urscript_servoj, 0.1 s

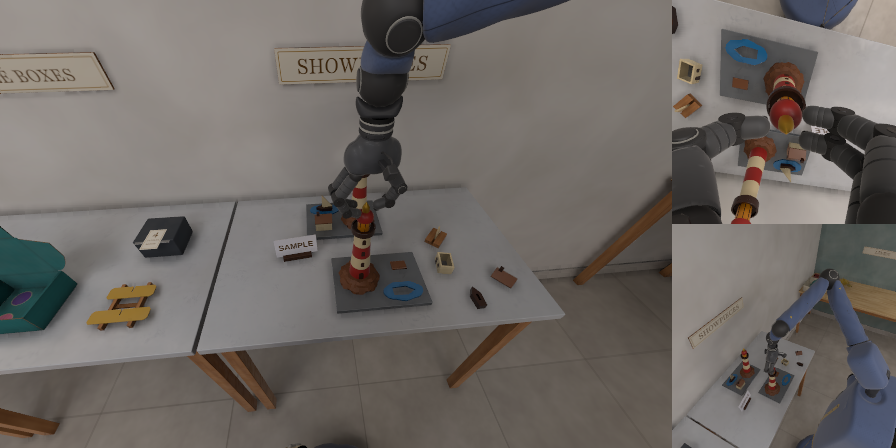R joints 131 26 -113 125 -65 27 81, 583 -44 272, 0 1 -100, -29 96 1, 31, tips 0 -26 158, 15 28 160, -15 27 160. Torso joints 630. Base. Camera 139 0 650, 72 4 -69, 5 -100 0
servoj([2.2788, 0.4519, -1.9776, 2.1870, -1.1334, 0.4678, 1.4140])
rq_move(202)
set_thumb([0.000, -0.026, 0.158])
set_index([0.015, 0.028, 0.160])
set_middle([-0.015, 0.027, 0.160])
set_torso([0.630])
set_base([0.000, 0.000, 0.0000])

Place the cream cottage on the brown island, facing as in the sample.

servoj([2.3133, 0.4534, -1.9743, 2.1766, -1.1366, 0.5078, 1.4054])
rq_move(207)
set_index([0.015, 0.026, 0.160])
set_middle([-0.015, 0.025, 0.160])
